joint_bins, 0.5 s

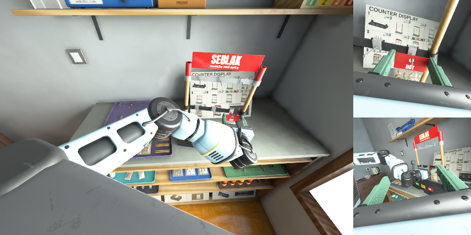R joints -4 46 29 109 146 -69 106, 362 -366 293, 40 90 18, 91 -40 -1, 101. L joints 95 -11 -121 69 6 -90 -61, 613 -61 192, 98 18 -1, 17 -98 -1, 69. Torso joints 504. Base. Head 21 42. Camera 110 30 585, 69 26 -67, 35 -94 0

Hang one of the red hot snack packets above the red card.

128 128 128 128 128 128 128 234 125 127 129 117 125 137 127 137 128 128 128 128 128 128
